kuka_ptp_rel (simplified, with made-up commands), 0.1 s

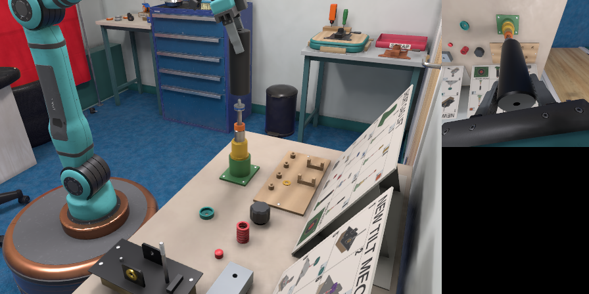R joints 9 -6 87 2 78 -5, 657 -82 389, 34 -1 -94, 6 100 1, 54. Camera 781 -970 606, -18 85 -50, 98 19 -3

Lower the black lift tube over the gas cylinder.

PTP_REL {A1 0.02, A2 0.00, A3 0.11, A4 0.01, A5 -0.11, A6 -0.02}
GRIP(43.5)
